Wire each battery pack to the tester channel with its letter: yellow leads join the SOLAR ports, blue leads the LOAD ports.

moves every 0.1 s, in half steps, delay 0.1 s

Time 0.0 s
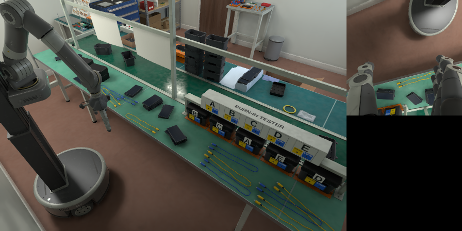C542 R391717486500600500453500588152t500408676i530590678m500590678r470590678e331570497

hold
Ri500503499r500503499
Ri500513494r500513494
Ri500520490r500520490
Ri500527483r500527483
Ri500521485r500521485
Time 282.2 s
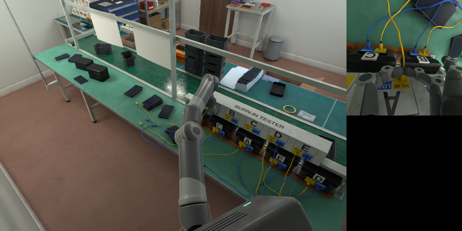C542 R545733515501597525419486556000t500485659i530601673m500508660r470601673e511669405

R497500497t500507495i500505497m500491494r500505497
Rt500499498i500516490m500502498r500516490
R499498498t500494499i500520487m500510500r500520487
Rt500493500i500516489m500511501r500519487
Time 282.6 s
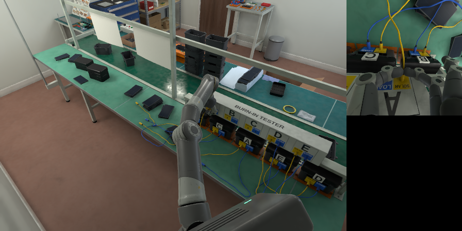C542 R545733515502597526419486557000t500486658i530605671m500508659r470605671e509668404

R496498501t500494500i500511492
Rt500497500i500507494r500506495
R500500500t500499500i500505496m500501500
R502500499
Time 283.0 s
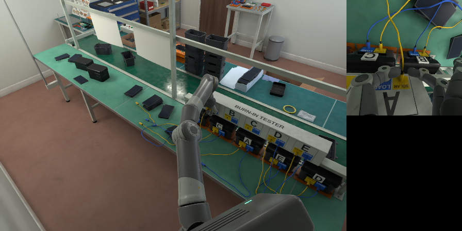C542 R545733515502597526419486556016t500479658i530622659m500519660r470624658e508668404

Rr500502498
hold
hold
R489494487
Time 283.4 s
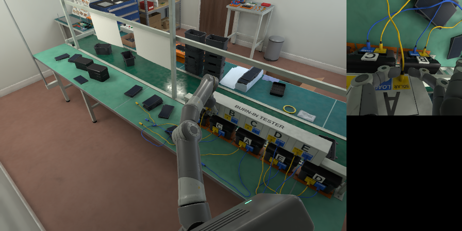C542 R545733514502597526419486556017t500479658i530625656m500519660r470623659e508667404

R475486469
R459472450501498498500
R453468434501494498500
R463488420499480498500
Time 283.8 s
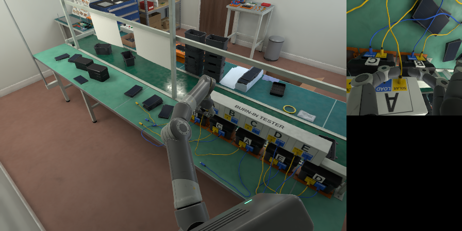C542 R538729506502596527418486555017t500479658i530625657m500519660r470623659e497660400

R476512411497466497500
R487530410497456497500e450464462
R496540408497448495500
R504546408497442495500
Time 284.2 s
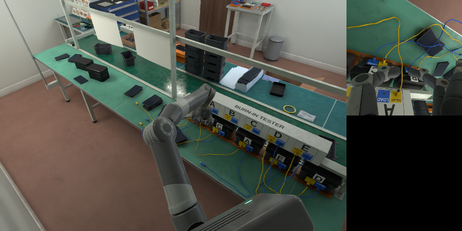C542 R533732487496596526405488530017t500479658i530625657m500519660r470623659e482648390

R513548412497440495500
R518550416499438496500
R520552416499436496500
R521552412499434496500
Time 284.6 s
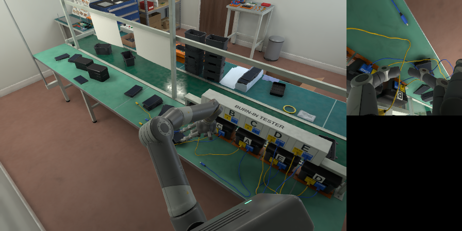C542 R536743467488597523402492483017t500479658i530625657m500519660r470623659e479643385

R520552410501434496500e507498504
R517550413503436497500e505504505
R512544423501444496500
R508534438501456498500
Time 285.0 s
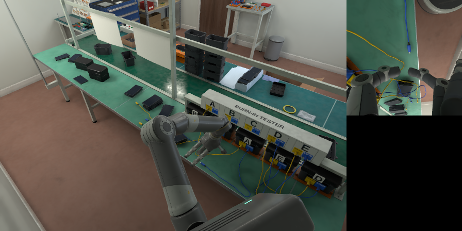C542 R540755447482597517421496438017t500479658i530625657m500519660r470623659e481642385

R504520462501474498500
R501510482500488500500
R500504494498494499500
hold
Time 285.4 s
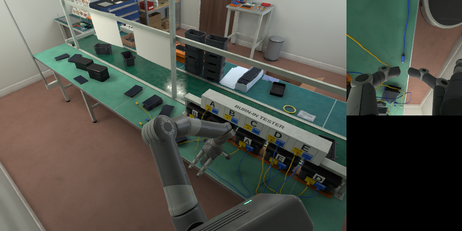C542 R541759440479597514434497425017t500479658i530625657m500519660r470623659e482642386

hold
hold
hold
R501520498500502500500
R501542498500504500500
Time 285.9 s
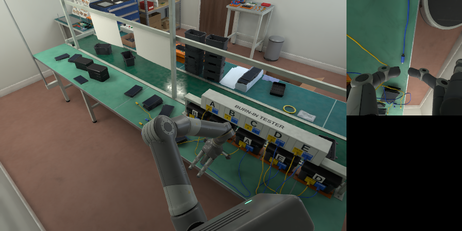C542 R541759440480597513434497425017t500479658i530625657m500519660r470623659e482642386

R502562499500506500500
R501572496500506500500
R501562496
R501542498502502501500
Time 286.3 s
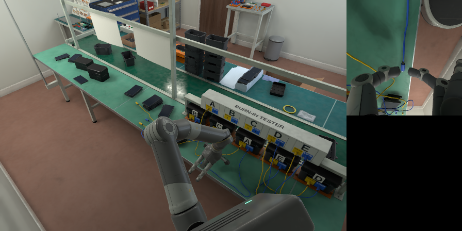C542 R541772439480597514431496427017t500479658i530625657m500519660r470623659e483649391

R500526500502502501500
R501516498
R500508500
hold
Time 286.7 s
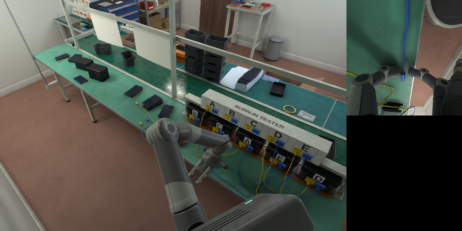C542 R541779439480597515430497428017t500479658i530625657m500519660r470623659e484653393

hold
Rt500504501m500495500r500502498
hold
Rt500504500m500495500
Rt500504500m500495500
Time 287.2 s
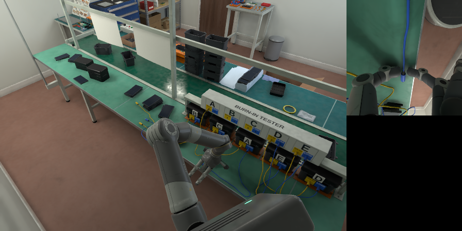C542 R541779439480597515430497428011t500481658i530625657m500515660r470623659e484653393

Rt500504500m500495500
Rm500495500
Rt500504500m500495500
Rt500504500m500496500
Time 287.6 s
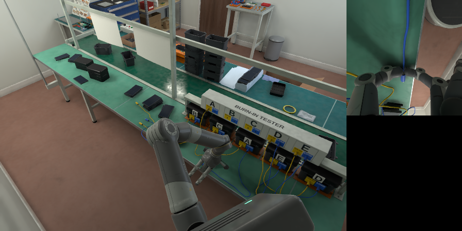C542 R541779439480597515430497428001t500485658i530625657m500510660r470622659e484653393

R498496499t500499500m500499499
R498488499t500503498i500498502m500494496r500501499e493498496
R500478500i500496504m500493496r500499501
R500472500i500494505r500497502
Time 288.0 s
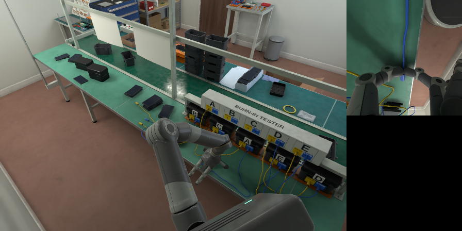C542 R541778439480597515430497428000t500486658i530625657m500508660r470622659e483653393

R502460501t500504498i500493506m500493497r500495504
R500448500i500492506m500492496r500493505
R500448500i500492506r500492506
R500466500t500505497i500492506r500492506
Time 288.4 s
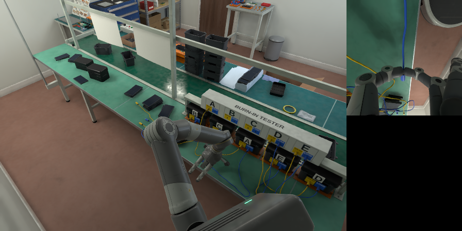C542 R541769439480597515430497428000t500486658i530617664m500508661r470617664e483647389

R499484502i500492505r500492505
R499494502i500493505r500492505
R500498500
Ri500496502r500493504
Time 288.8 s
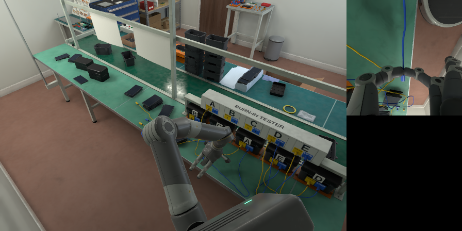C542 R541764439480597515430497428000t500486658i530607670m500507660r470606671e482644387

Ri500501499
Ri500502499
Ri500498501r500497501
R500488500i500497501
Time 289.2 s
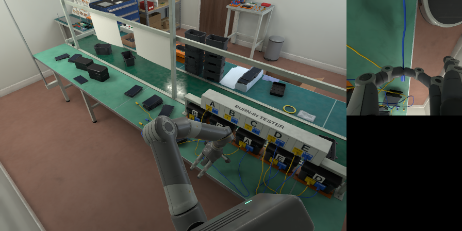C542 R541764439480597515430497428000t500486658i530607671m500507660r470600674e482644387

R499470502500502500500i500499500r500498501
R500450515500512500500i500497501r500497501
R501434535499528502500i500495503
R500434554499544504500i500494503m500492495e496482484
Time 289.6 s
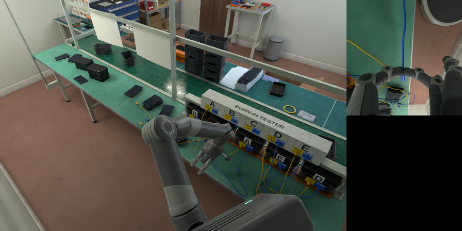C542 R541758441481597516428497431000t500486658i530603672m500507660r470597675e482641385

R497448565499554504500t500506496m500490494e493496494
R496460571499560504500t500507496m500489493e494504500
R498466570498560506500t500508495i500498501m500487492e493508502
R498466570500560506500t500509495i500498501m500486491
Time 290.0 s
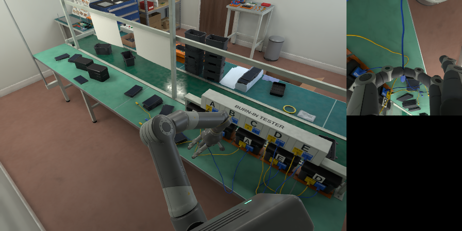C542 R541746455485597521407494464000t500486658i530597675m500507660r470595676e481639383

R496468569503562505500t500510494m500485490
R496468569503562503500
R497468574503560503500i500499500
R502468579503560503500
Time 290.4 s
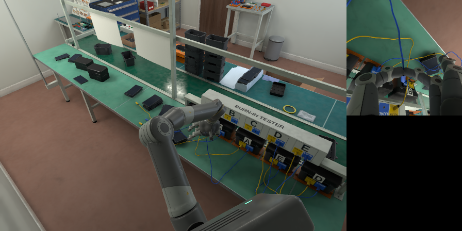C542 R540738470494596527401490511000t500486658i530596676m500507660r470595676e479642384

R509470583503560503500i500499500
R516480579505548503500
R528498567503530503500
R530510549502516501500
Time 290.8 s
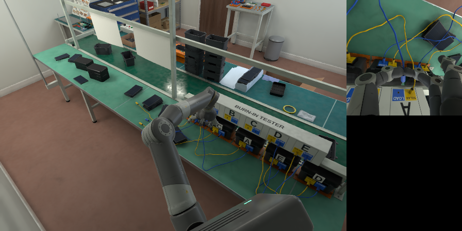C542 R542732489504595530415487551000t500486658i530594676m500507660r470595676e482649390

R521512528
R509506513
Rt500508496m500487492r500499500
Rt500505497i500499500m500491495
